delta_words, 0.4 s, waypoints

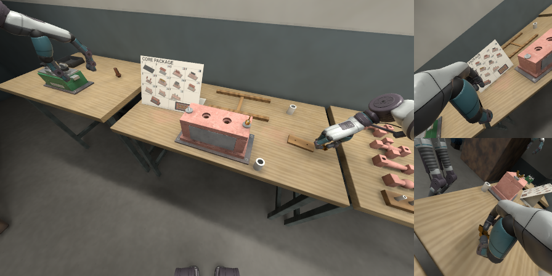R 564 555 388, 1 100 0, -100 1 -3, 6, tips 24 39 133, 27 74 135, 9 55 79. L -461 233 498, 1 100 -1, -49 0 -87, 69, tips 21 -13 153, 29 -103 155, 6 -103 155. Base. Head 0 51. Camera 614, 0 78 63, 100 0 0

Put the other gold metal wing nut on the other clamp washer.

R left 128 up 67 away 30 cw 1 close 6t501506498i501492496m500500500 L right 0 close 1t500501500i500500500m500500500 B500500500
